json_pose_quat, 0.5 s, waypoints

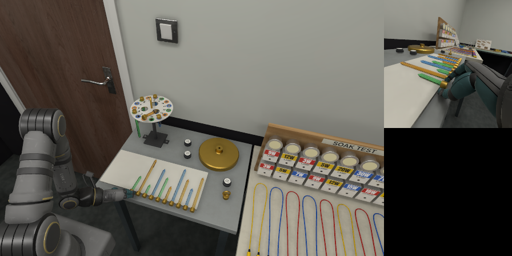R 373 -30 15, 65 -20 -74, 0 -97 26, 10, tips 14 24 104, 13 56 105, 5 36 62. Base. Camera -36 -402 847, 69 21 -69, 30 -95 1
{"arm": {"position": [0.373, -0.030, 0.015], "rotation": [0.122, 0.931, 0.047, 0.341], "gripper": 0.010, "thumb": [0.014, 0.024, 0.104], "index": [0.013, 0.056, 0.105], "middle": [0.005, 0.036, 0.062]}, "base": [0.000, 0.000, 0.000]}

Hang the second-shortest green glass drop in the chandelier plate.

{"arm": {"position": [0.374, -0.029, 0.014], "rotation": [0.122, 0.932, 0.047, 0.339], "gripper": 0.004, "thumb": [0.013, 0.026, 0.104], "index": [0.013, 0.051, 0.105], "middle": [0.005, 0.037, 0.062]}}
